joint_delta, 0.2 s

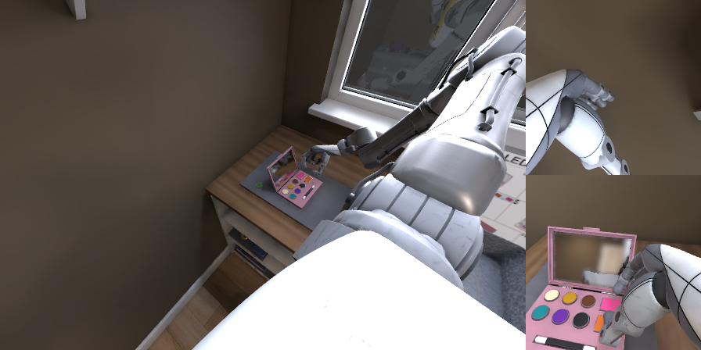R joints -4 106 -64 105 47 34 65, 365 -567 872, 5 54 -84, 100 -2 4, 15, tips 16 29 122, 17 73 124, 7 47 80, -11 44 71. L joints -2 69 55 141 -120 89 -52, 451 425 1299, 89 -39 -23, -35 -92 18, 104, tips 9 10 133, 25 -112 135, 6 -113 135, -11 -113 131. Torso joints 755. Base. Head -44 48. Camera 108 -55 1452, 48 -46 -75, -69 -72 0

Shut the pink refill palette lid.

R556463492367347580684499t500500501i500500500m499500500r500500499 B500500500 E500500
